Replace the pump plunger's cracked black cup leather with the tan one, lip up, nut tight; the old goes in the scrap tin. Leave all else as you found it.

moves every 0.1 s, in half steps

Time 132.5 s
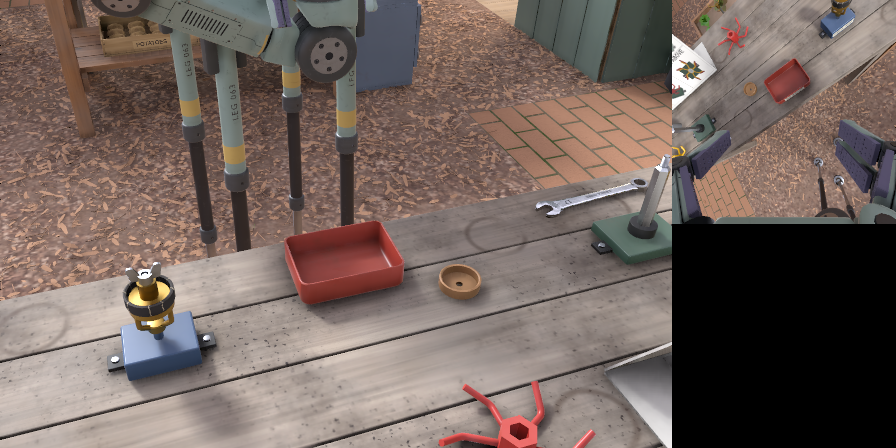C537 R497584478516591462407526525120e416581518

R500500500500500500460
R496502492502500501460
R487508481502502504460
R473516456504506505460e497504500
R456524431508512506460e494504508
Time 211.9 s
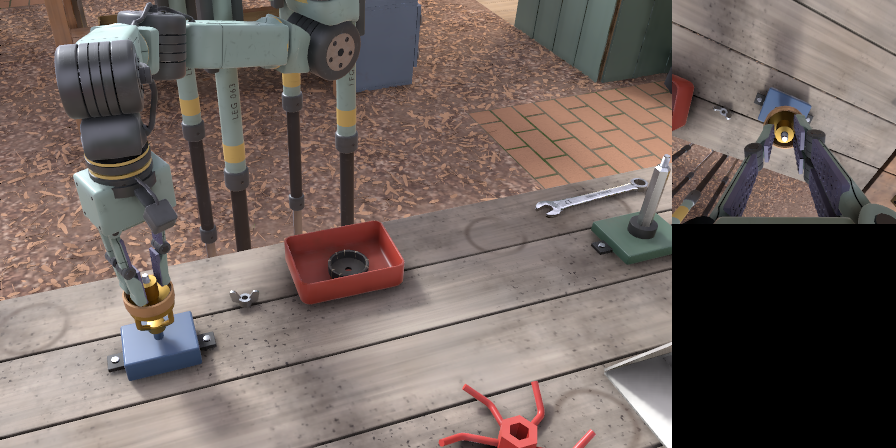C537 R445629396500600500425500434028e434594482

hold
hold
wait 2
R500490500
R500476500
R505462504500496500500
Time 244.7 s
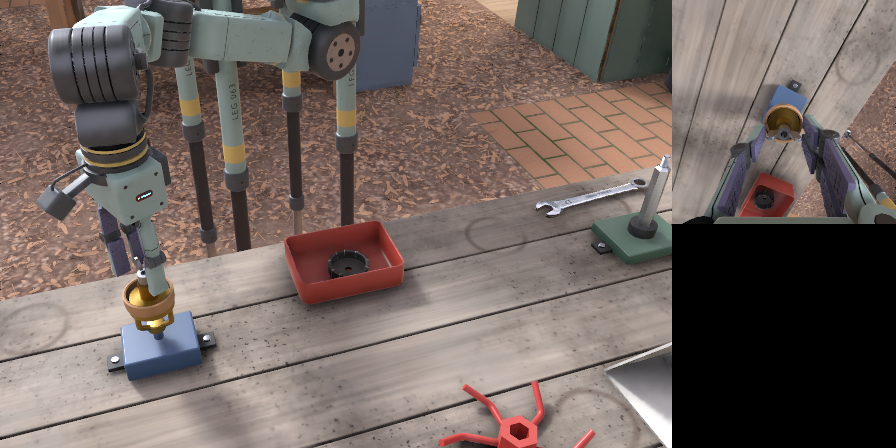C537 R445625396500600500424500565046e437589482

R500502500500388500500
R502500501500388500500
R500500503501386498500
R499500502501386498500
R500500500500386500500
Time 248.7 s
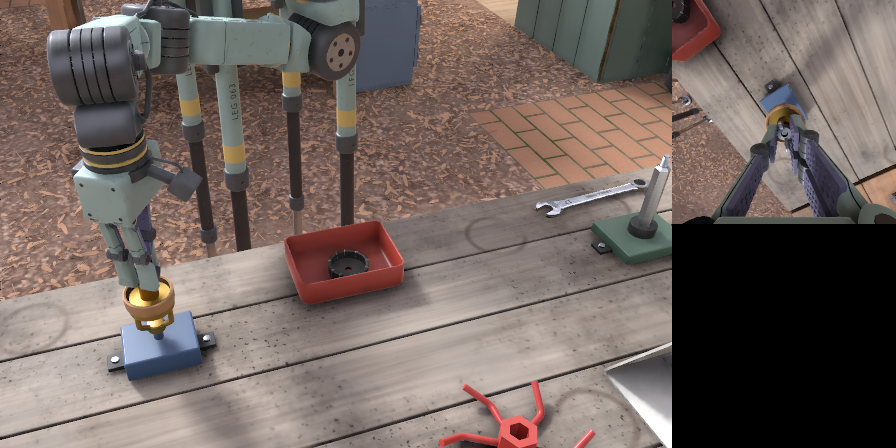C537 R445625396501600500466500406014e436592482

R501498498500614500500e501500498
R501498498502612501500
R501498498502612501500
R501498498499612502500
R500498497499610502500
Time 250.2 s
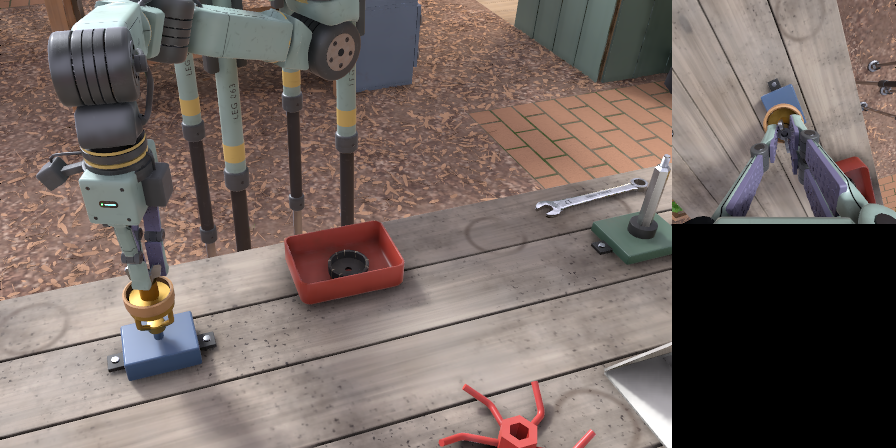C537 R445625396500600500517500598014e437587483

R497498500500610500500
R497498500500610500500
R497498500500600500500
R497498500500584500500
R497498500502562501500
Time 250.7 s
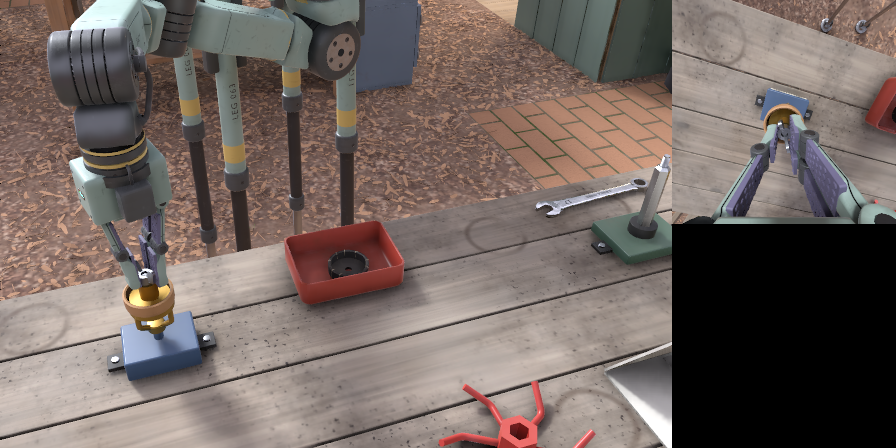C537 R445625396500600500585500552014e437585484

R497498500502540501500
R497498500500520500500
hold
hold
R497498500500496500532
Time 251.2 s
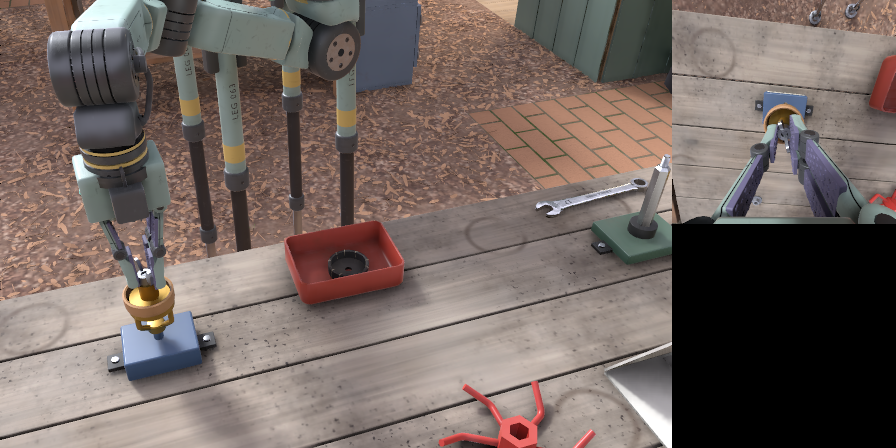C537 R445625396500600500591500541014e438584484

R497498500500488500500
R498500499500468500500
R500502500500446500500
R503502500500418500500
R502500501500396500500
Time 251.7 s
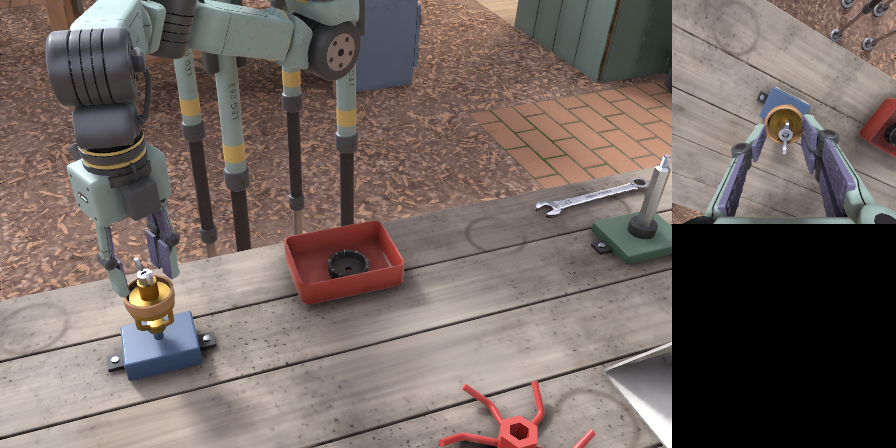C537 R445625396500600500564500577046e437585484

R502500501500386500500
R500500500500382500500
R501500498500382500500
R501500498500382500500
R500500500500382500500
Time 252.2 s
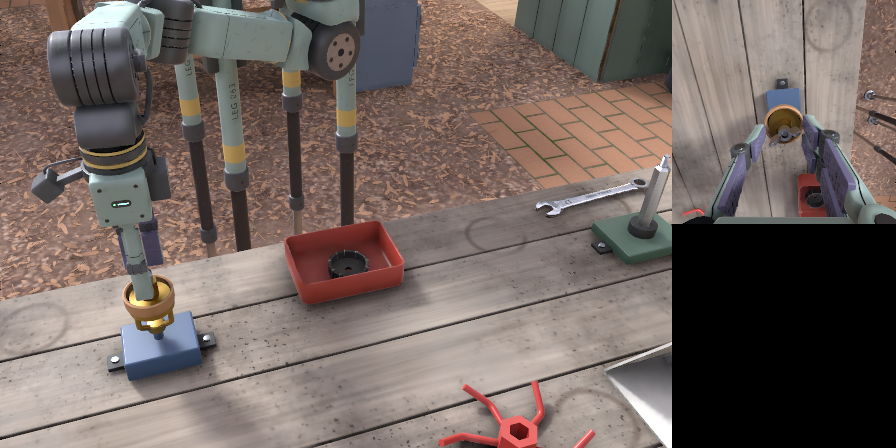C537 R445625396500600500466500594046e437588483

R502500501500382500500
R502500501500384500500
R502500501500382500500
R500500500500390500500
R500500500500404500500
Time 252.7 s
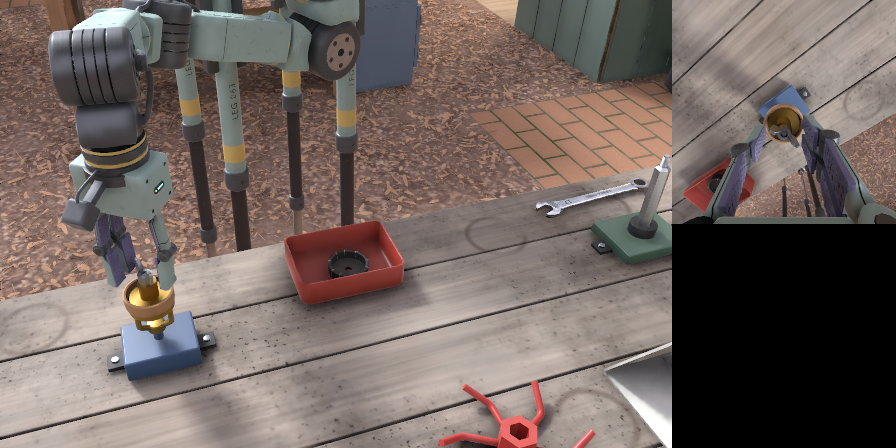C537 R445625396500600500403500523046e436590482

R500500500500426500500
R500500500500452500500
R499500502500476500500
hold
hold
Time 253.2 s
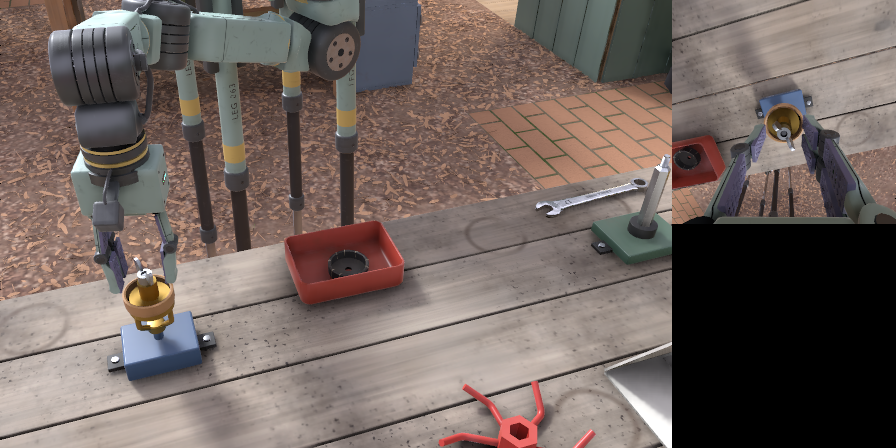C537 R445625396500600500400500493046e436590482

hold
R501500498500502500460
R501500498500502500460
R500500500502502501460
R500500500502502501461
R500500500500508500500
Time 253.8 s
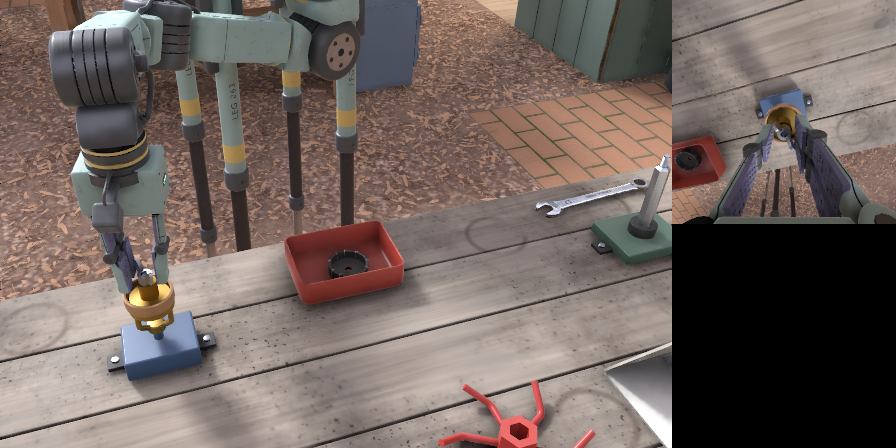C537 R445625396500600501400500494023e436590482

R503498500498516499500
R501498498500540500500
R500498497500564500500
R501498498499582502500
R501498498499586502500e500500500
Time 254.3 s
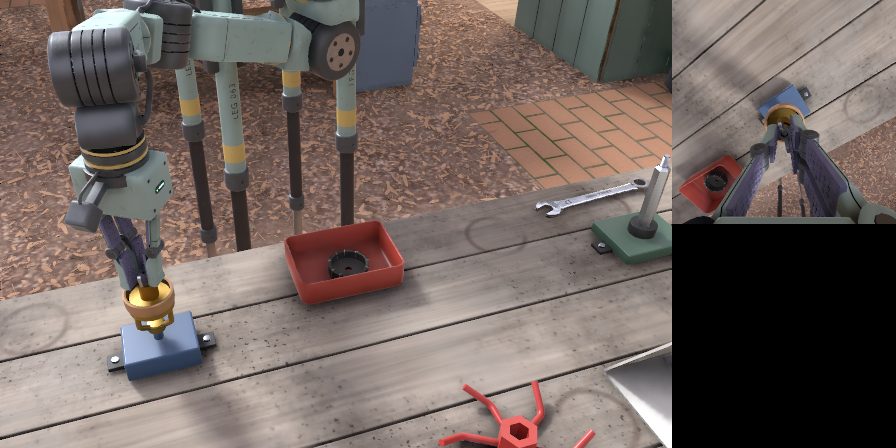C537 R445625396500600500406500534014e436590482

R500498497499578502500
R498498499500566500500
R498498499500556500500
R498498499500554500500
R498498499499554502500
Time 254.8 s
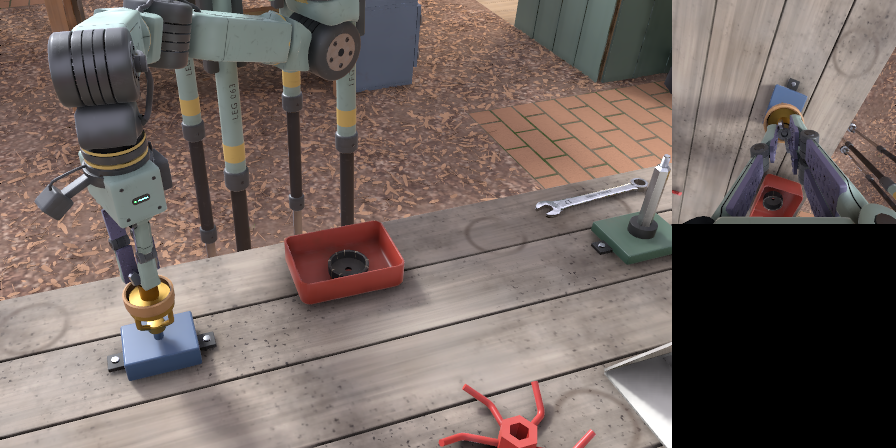C537 R445625396500600500441500581014e436589482

R498498499499554502500
R498498499500554500500
R498498499500556500500
R498498499500556500500
R498498499500554500500
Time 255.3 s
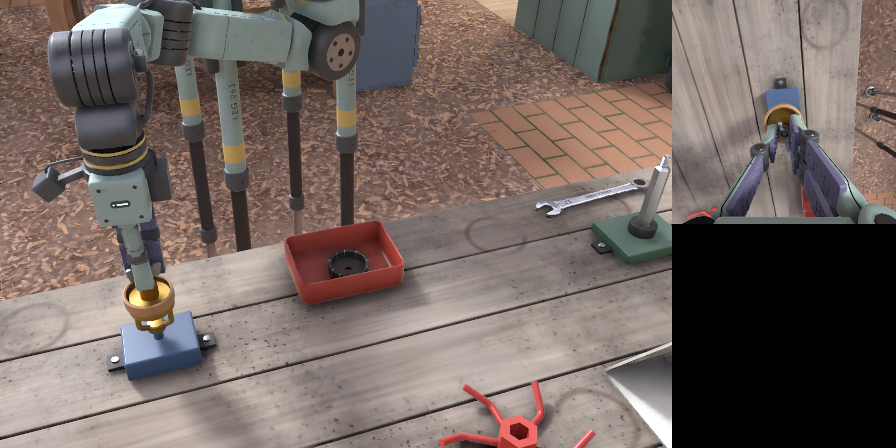C537 R445625396500600500485500599014e437588483

R498498499500554500500
R498498499500554500500
R498498499500556500500
R498498499502558501500
R498498499502558501500
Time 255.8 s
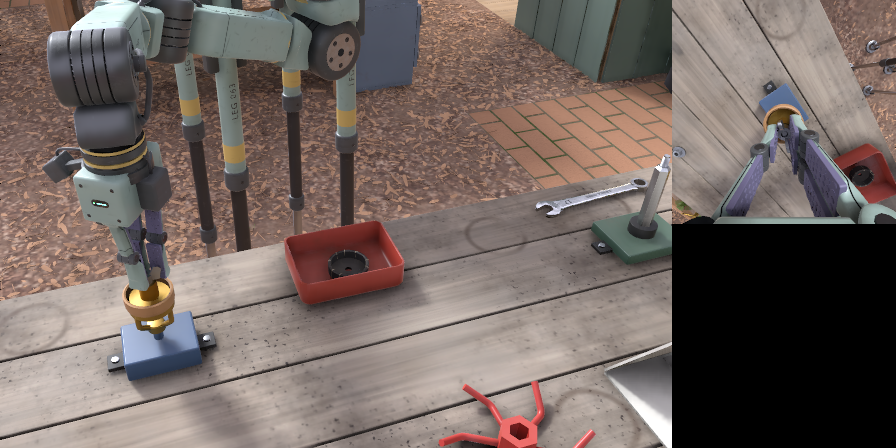C537 R445626396501600500532500595014e437587483

R498498499502554501500
R498498499500544500500
R500500500500498500500
hold
hold
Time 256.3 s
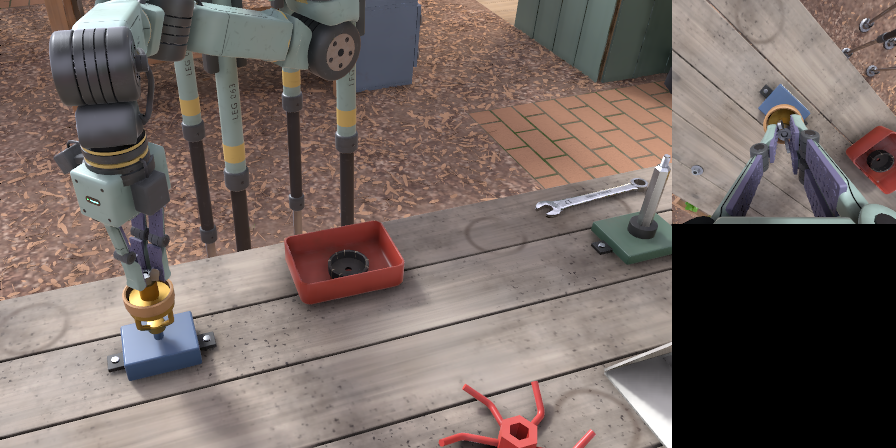C537 R445625396500600500547500588014e437587483

hold
hold
R500500500500500500540
R500500500500500500540
R500500500500500500540
